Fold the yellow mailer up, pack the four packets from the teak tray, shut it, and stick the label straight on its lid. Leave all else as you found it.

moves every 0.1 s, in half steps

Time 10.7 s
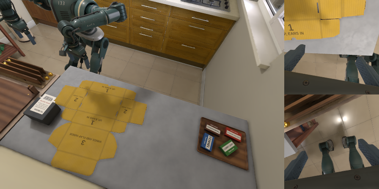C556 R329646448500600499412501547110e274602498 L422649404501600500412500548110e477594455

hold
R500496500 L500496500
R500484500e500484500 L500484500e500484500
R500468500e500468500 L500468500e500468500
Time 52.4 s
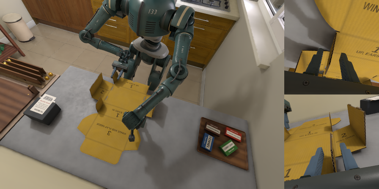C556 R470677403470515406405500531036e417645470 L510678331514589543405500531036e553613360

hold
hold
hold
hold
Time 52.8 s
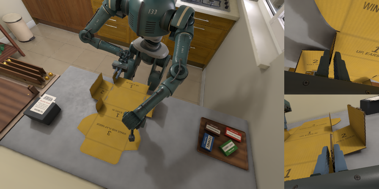C556 R470677404469515406405500531007e417645470 L510677331514589543405500531006e553613360

hold
L501500498
hold
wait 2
R498498495515500495500 L502498501493500501500
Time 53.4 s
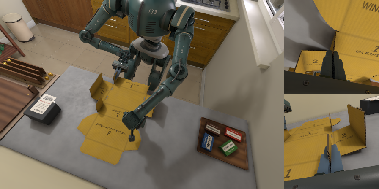C556 R470677403470515406405500531002e417645470 L510677331514589544405500531002e553613360

R494498489532500492500 L503494503486500503500
R494498484542502488500e479470489 L504492506478500506500
R493498482550502484500e480464481 L506488511472500510500
R491502481553502483500e482462477 L508486517462500512500
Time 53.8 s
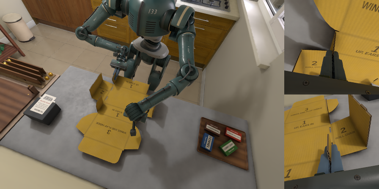C556 R469676400473545415405500530002e413638468 L510675333509595529405500531002e567612359

R493504482553502483500e486462472 L508486521455500514500
R493508482555502484500e492462468 L511488526451500514500
R493510482555502484500e497464466 L512490527450500516500
R492512483555502484500e502468464 L512494529447502517500
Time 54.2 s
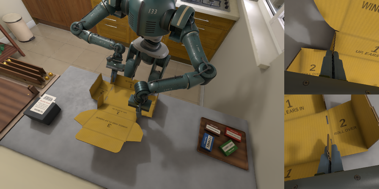C556 R467677395481577439405500530002e410630462 L512672339498600493405500530002e586609360

R493514486554502486500e507474462 L512496529448502515500
R495518487554502486500e513480460 L512500529448500515500
R495518487555502484500 L514504530448500515500
R496520490552502485500 L512508529448500515500
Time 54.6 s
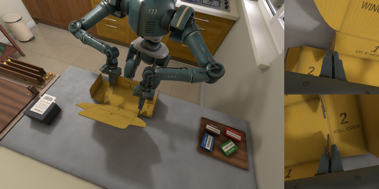C556 R466679391493597475405501530002e413625453 L514671346485588455405500531002e596611363

R495520491547502485500 L512512527448500515500
R496520494542502488500 L511514524453500515500
R497518497537500490500 L510516522458500512500
R498516499527498492500 L508516517463498510500
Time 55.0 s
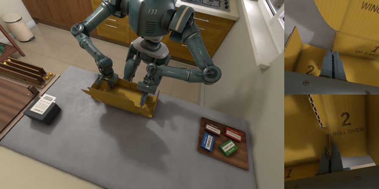C556 R466682389502600504405500531002e419624445 L516673351476567430405500531002e598619367

R498512499519500495500 L507516514468498508500
L505514509475498507500
R499506502504500500500 L504512506482498506500
L503508503490498502500
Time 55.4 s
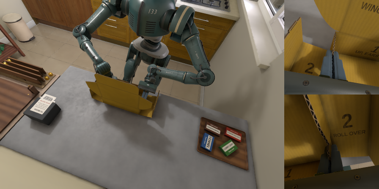C556 R466683388505599516405500531002e422625443 L517675355472547416405500531002e596626369

hold
hold
R498504504502500501512 L503506499
R498498504500500500540 L503506497
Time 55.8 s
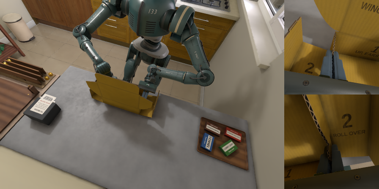C556 R466683389505599516405500531008e422625443 L517675355473546416405500531002e596626369

R498468499495500496540
R498432495490500493540
R499416493486500492540e471464512 L503508497
R497416492487502490540e470464514
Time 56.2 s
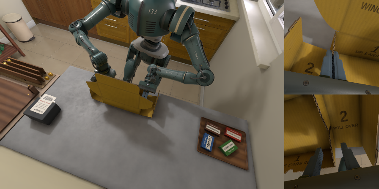C556 R465669388511599507405508531044e417620445 L518675355473546416405500530002e596626369

R485422489485502489540
R469434487485502489540
R447458482485500489540
R433484478486500492540
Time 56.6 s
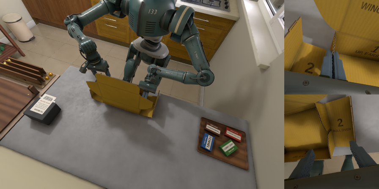C556 R456656385518598495406519530080e410615451 L518675355473546416405499530002e596627369

R453498487493500495534
R484502496498500499500
hold
hold
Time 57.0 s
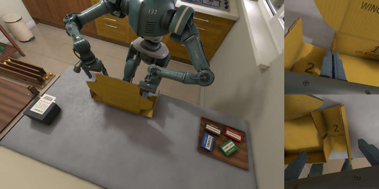C556 R452656384520598493407521530110e408615454 L518675355473546416405499530002e596627369

hold
hold
R502536496499500493500
R502574496497498488500
R503584497495500485500
